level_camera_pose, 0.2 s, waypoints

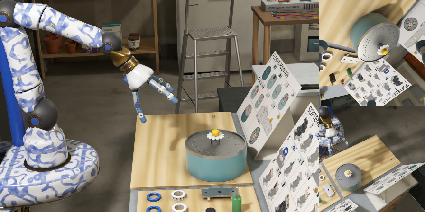R -20 633 1582, 61 79 -4, 79 -60 13, 142, tips 0 -82 147, 71 41 147, -72 41 147. Base. Camera 879, -2 38 93, 100 5 0
R495658645561579496579440513142t500500500i500500500m500500500 B500500500

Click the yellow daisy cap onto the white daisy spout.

done
